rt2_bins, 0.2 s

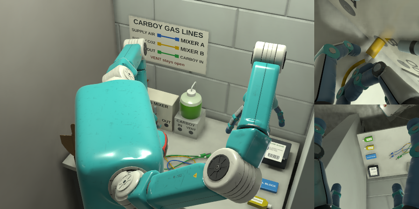R 363 -211 708, 0 0 -100, 0 100 0, 126, tips 0 -73 123, 72 0 123, 0 72 123, -72 0 123. L 198 572 43, 29 41 -86, 49 71 50, 0, tips 0 -23 80, 20 0 122, 0 5 96, -20 0 122. Base. Camera -12 -948 1426, 12 77 -63, 99 -16 -2

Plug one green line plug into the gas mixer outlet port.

0 128 128 128 128 128 128 0 128 128 128 128 128 128 128 128 128 128 128 128 128 128 128 128 128 128 255 128 128 128 128 128 128 128 128 128 129 128 128 128 128 128
